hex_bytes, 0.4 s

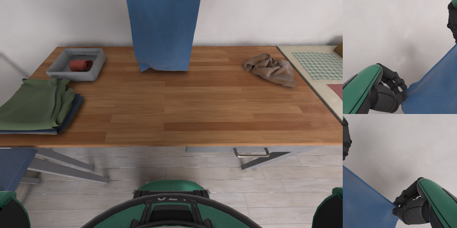R 73 29 586, -18 82 55, -23 -57 79, 0, tips 16 42 125, 23 52 126, 5 50 124, -13 47 122, -27 49 109. L -135 33 585, 18 81 55, -23 58 -78, 0, tips 19 -44 122, 25 -60 126, 4 -56 125, -13 -51 122, -27 -53 109. Base. Head 0 49. Camera 1266, 0 84 55, 100 0 0

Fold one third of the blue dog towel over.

87262884D8A881D823FFF8008008008008008008008008008008008008008008008689D884E7648187E0FFF800800800800800800800800800800800800800800800800800800800800
